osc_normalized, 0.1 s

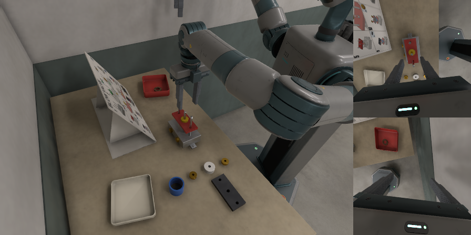R 521 -502 346, 0 0 -100, 0 -100 0, 128. L 570 75 194, 0 0 -100, -94 -34 0, 57. Base. Camera 705 638 694, -12 -70 -71, -99 15 2

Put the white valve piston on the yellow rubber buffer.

[0.000, 0.000, 0.000, 0.000, 0.000, 0.000, -1.00, -0.041, 0.129, 0.000, 0.000, 0.000, 0.000, 0.11, 0.000, 0.000, 0.000]
